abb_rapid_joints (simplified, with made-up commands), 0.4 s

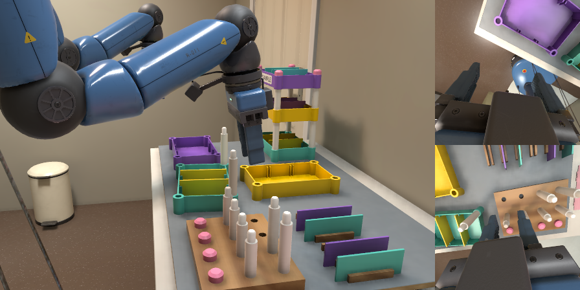R joints -12 6 105 -4 -103 27, 494 -145 181, 16 -4 -99, -28 -96 -1, 36. L joints 26 18 96 0 -115 -26, 487 412 217, 0 0 -100, 0 -100 0, 94. Torso joints 831. Base. Camera 138 -688 394, 44 85 -29, 89 -46 0
T_ROB_R: MoveAbsJ [-11.9,6.5,105.3,-4.1,-103.1,27.2], v10, fine, tool0;
T_ROB_R: g_MoveTo 35.7;
T_ROB_L: MoveAbsJ [25.8,18.2,96.5,0.0,-114.7,-25.8], v10, fine, tool0;
T_ROB_L: g_MoveTo 94.0;
Set_torso [830.5];
Set_base [0.0,0.0,0.0];

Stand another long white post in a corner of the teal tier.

T_ROB_R: MoveAbsJ [1.0,5.0,104.7,-1.2,-104.6,15.1], v300, fine, tool0;
T_ROB_L: MoveAbsJ [25.8,18.1,96.6,0.0,-114.7,-25.8], v10, fine, tool0;
